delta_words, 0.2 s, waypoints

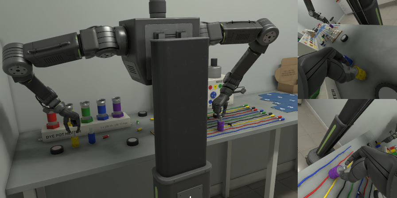R 358 443 1215, 0 100 0, -79 0 -61, 13, tips 13 21 104, 13 57 106, 6 37 62, -9 34 56, -18 33 50. L -378 443 1090, 0 100 0, -99 0 -13, 14, tips 12 -21 105, 13 -58 105, 5 -37 62, -8 -34 55, -18 -33 50. Base. Camera 528, -1 27 96, 100 4 0

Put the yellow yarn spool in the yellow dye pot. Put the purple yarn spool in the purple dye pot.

R right 0 tipaway 0 close 1t500500501i500500500m500500499r500500500l501500500 L down 1 open 1t500500500i500499500m500500500r500500500l500500499 B500500500
